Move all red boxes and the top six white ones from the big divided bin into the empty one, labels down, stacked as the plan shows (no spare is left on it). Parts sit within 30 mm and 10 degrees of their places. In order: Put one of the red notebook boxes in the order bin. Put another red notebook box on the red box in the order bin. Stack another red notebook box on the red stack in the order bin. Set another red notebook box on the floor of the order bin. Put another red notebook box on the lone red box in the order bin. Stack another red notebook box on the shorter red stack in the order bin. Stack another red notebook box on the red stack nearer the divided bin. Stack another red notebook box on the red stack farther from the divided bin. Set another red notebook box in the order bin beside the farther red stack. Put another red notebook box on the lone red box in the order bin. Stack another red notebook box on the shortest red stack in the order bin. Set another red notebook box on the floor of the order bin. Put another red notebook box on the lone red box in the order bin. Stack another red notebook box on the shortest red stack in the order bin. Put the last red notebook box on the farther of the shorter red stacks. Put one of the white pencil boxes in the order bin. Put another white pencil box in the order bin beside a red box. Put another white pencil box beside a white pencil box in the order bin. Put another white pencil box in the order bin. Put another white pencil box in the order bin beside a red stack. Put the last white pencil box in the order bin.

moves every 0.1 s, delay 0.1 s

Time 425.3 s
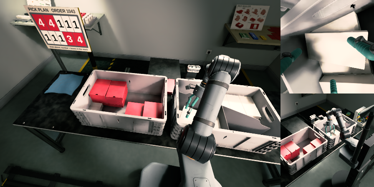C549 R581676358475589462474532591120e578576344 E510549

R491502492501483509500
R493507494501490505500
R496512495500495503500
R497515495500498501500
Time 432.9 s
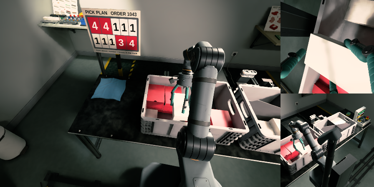C549 R560657356491586449421525556105e557566343 E510549

R501549497
R501549499
R501547499
R501543499
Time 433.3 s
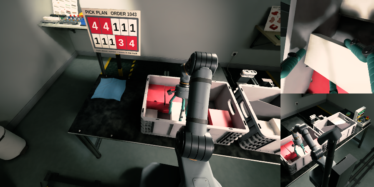C549 R560679355491586450422525557105e559575350 E510549

R500534499
R500525499
R501518499
R501516499
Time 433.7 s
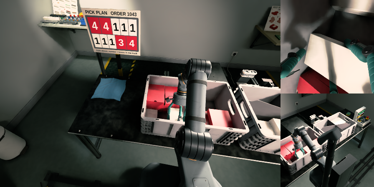C549 R561695355491586450422525557105e560586355 E510549

R501515499
R501515499
R501515499
R500513499
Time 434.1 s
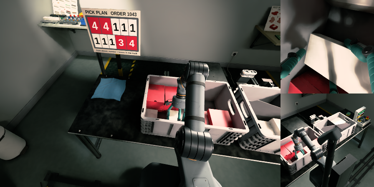C549 R561702355491586450422525557105e561591358 E510549

R500508499
hold
hold
hold
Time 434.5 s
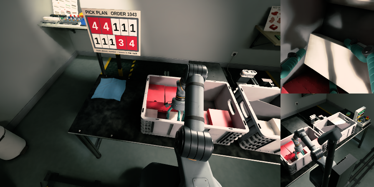C549 R561706355491587451422524557105e561594359 E510549

R500499500500500500500
hold
hold
hold
R500500500500500500511
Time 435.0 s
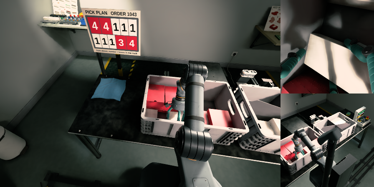C549 R561706355491587451422524557105e561594358 E510549

hold
R500500500
hold
hold
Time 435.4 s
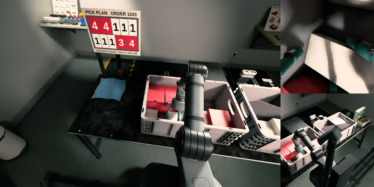C549 R561706355491587452422524557116e561594358 E510549

R499495500498500495500
R497489499496500489500
R495488500497499485500
R496490500497499484500
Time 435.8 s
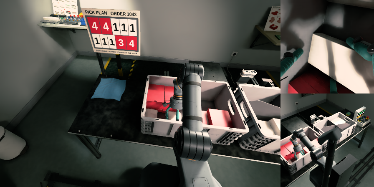C549 R561703355500586449425534557116e557593359 E510549

R496492500497500485500
R496494500498500486500
R496496500498500490500
hold
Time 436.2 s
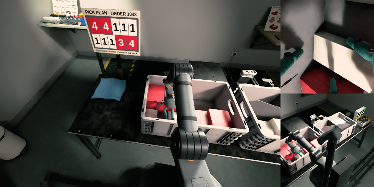C549 R559700355518582446434551555116e546593359 E510549

R500500500500500499500
hold
hold
R503503505500500500460
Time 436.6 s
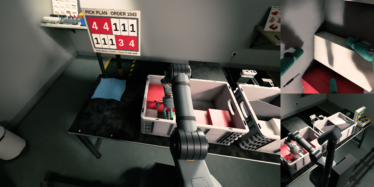C549 R559700356520581446435553555116e543593360 E510549

R506505510500500500460
R508504508500500500460
R508502502500500500460
R508500498500500500463
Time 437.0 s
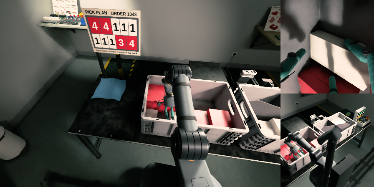C549 R561701358520581445435553555101e545596360 E510549

R508500498
R508500498
R507500499
hold
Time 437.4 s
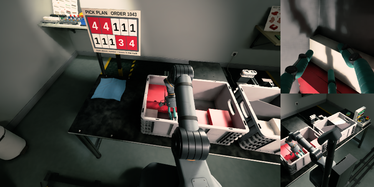C549 R564701357520581445435552555068e547596360 E510549

hold
R496500501
R493497501
R492484503
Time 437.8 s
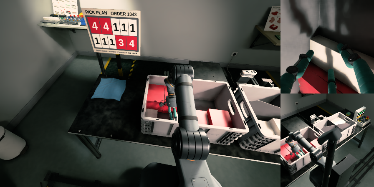C549 R564701358520581445435553555068e548596361 E510549

R493468505
R493455506500500504500
R494448507501500507500
R495446508501500510500
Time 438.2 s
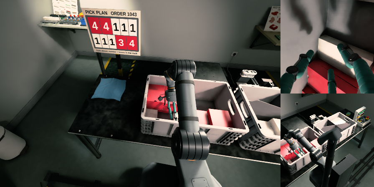C549 R561686360517583446433549555068e546587358 E510549

R494445508501500513500
R494445509501500514500
R496446508500500513500
R507452500500501512500
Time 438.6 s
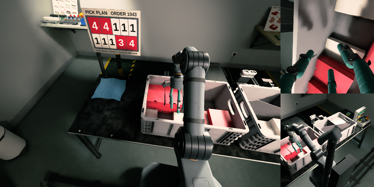C549 R558663364502586450425534556068e551573350 E510549

R519461491500502510500
R533478480500502506500
R539494474499502503500
R534501476
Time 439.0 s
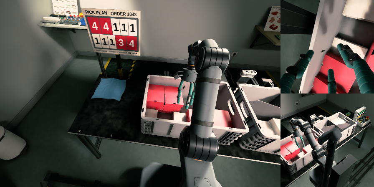C549 R568649359491587451422524558068e561565342 E510549

R525501483
R513501491
hold
R501500500
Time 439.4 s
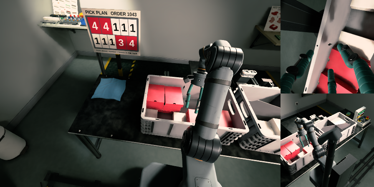C549 R576650352489586451423524559068e568562338 E510549

hold
hold
B500496500
B500489500
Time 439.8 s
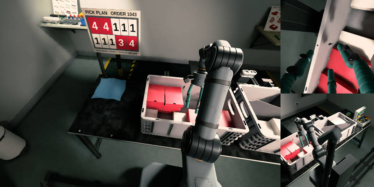C549 R577649352490586450423524558068e568562338 E510549

B501481500
R502500499 B501473500
B500466500
B501459500
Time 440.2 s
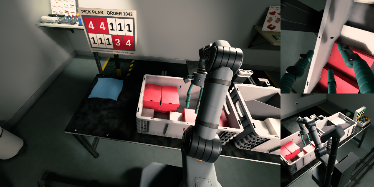C549 R577650352490586450423525558068e566562338 E510549

B502453500
B502447500
B501443500
B501438499
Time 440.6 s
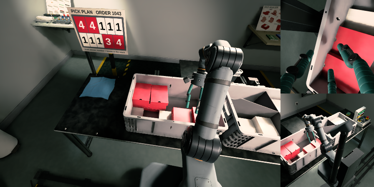C549 R577649352490586450423525558068e565562338 E510549

B502434499
B502431500
B502430500
B502429500
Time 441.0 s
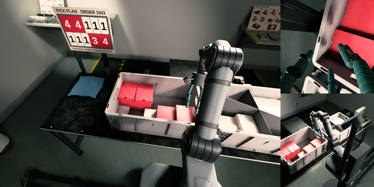C549 R577650352490586450423525558068e564562338 E510549

B502428500
B503429500
B502430499
B501432499
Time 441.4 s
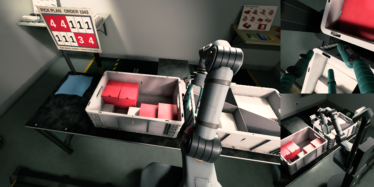C549 R576650352490586450423524558068e564562338 E510549

B502436500
B503440500
R499501501 B502444500
B501450500
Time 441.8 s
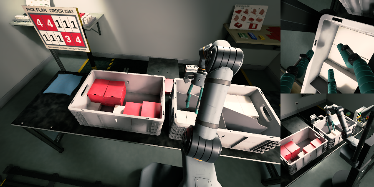C549 R577650352490586450423524558068e565562338 E510549

B501456500
B501462500
B501469500
B501477500
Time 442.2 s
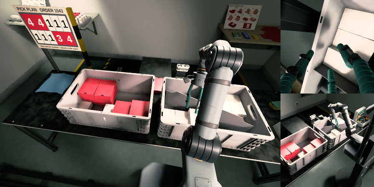C549 R576650352490586450423524558068e566562338 E510549

B501484500
B500492500
hold
hold
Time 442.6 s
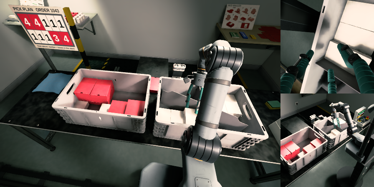C549 R576650352490586450423524558068e567562338 E510549

hold
hold
hold
hold
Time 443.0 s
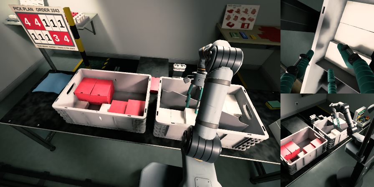C549 R577650352490586450423524558068e568562338 E510549

hold
R500514500500500500540
R500529499500500500540
R500540500500501500540
R500543500501501500540
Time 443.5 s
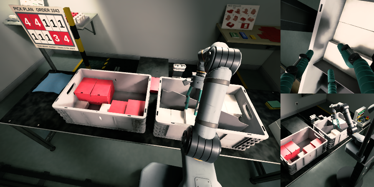C549 R577656352490586450423525558072e568564340 E510549

R500542499501501500540
R501536499
R504526499
R508515498
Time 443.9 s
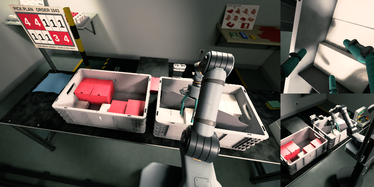C549 R577673352489586450423525559106e570573346 E510549

R512507496
R513504495
R511505496
R507507498
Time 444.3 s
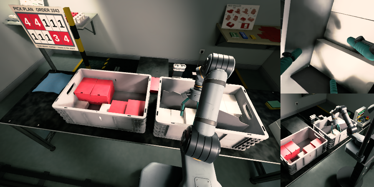C549 R581678350489586450424525560120e574575347 E510549

R504510499
R503511499
R502508499
R501506499
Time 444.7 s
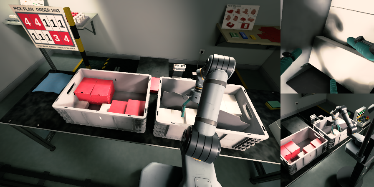C549 R583681350491587451424526559119e575576347 E510549

hold
hold
R498501499499501503468
hold
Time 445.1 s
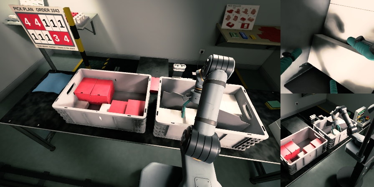C549 R584682350492587451424526559120e575576348 E510549

hold
hold
hold
hold
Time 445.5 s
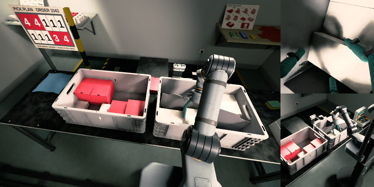C549 R584682350492587451424526559107e575576347 E510549

hold
hold
R494500498
R493494499
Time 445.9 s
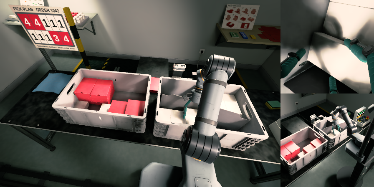C549 R584682350492587451424526559105e575577347 E510549

R492485499
R490473500
R493463501
R492453502
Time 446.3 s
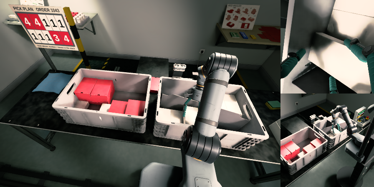C549 R582674350489586451423524559105e574573345 E510549

R490447502
R489446502
R490450502
R492459502
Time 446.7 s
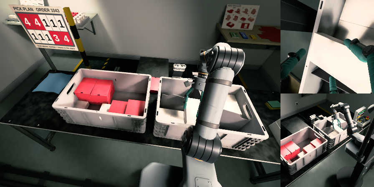C549 R578652351489587451423524560105e570563338 E510549

R494470501
R496484500
hold
hold
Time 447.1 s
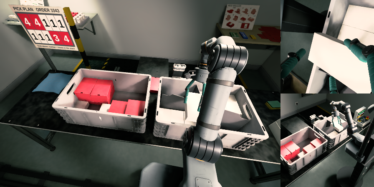C549 R575641351489586451423524560105e567559334 E510549

hold
hold
R500499500501500500500 B500504500
B500510500
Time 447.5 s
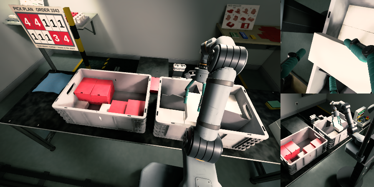C549 R575642351489586450423524559105e567559335 E510549

B500518500
B499526500
B499533500
B499539500
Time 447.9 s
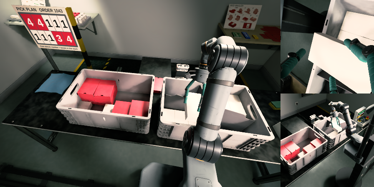C549 R575642351489586451423524560105e569559334 E510549

B498545500
B498551500
B499556500
B499560500
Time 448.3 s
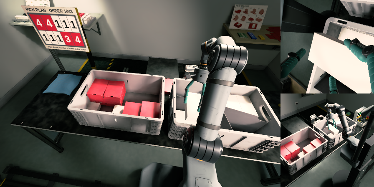C549 R575642351489586451423524560105e570559334 E510549

B498564500
B497567500
B497569500
B498571500
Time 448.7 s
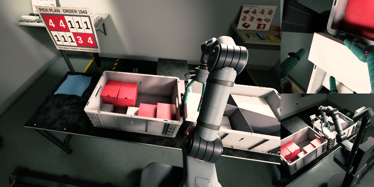C549 R575642351489586451423524560105e571559334 E510549

B498572500
B498573501
B498572501
B498570500
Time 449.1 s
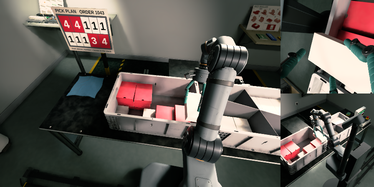C549 R575642351489586451423524560105e571559334 E510549

B498568500
B498565500
B498561500
B498557500
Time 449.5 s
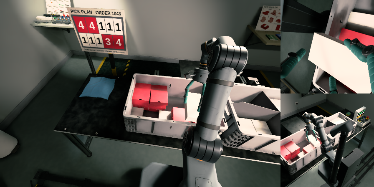C549 R576642351489586451423524560105e571559334 E510549

B499552500
R501499500 B499547500
B498541500
B499534500
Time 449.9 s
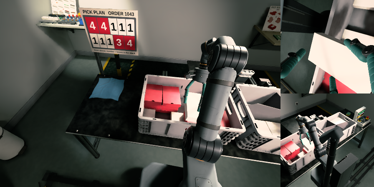C549 R576642351489586451423524560105e570559334 E510549

B500527500
B499520500
B499513500
hold
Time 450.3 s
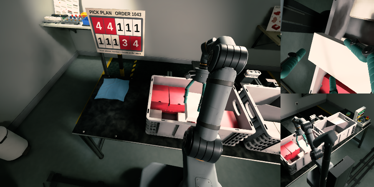C549 R576642351489586451423524560105e568559334 E510549

hold
hold
hold
hold
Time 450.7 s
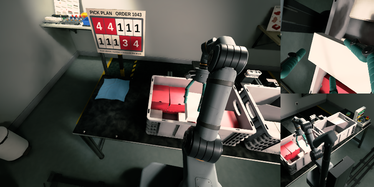C549 R575642351489586451423524560105e567559334 E510549

hold
hold
hold
R486499506500499500500
R472500512
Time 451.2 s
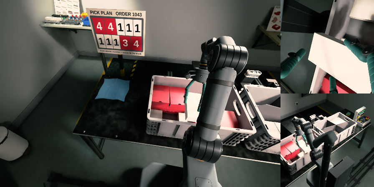C549 R575642351489586451423524560105e567559334 E510549

R460500517500498499500
R456503518501497500500
R463515513
R475530507500499500500
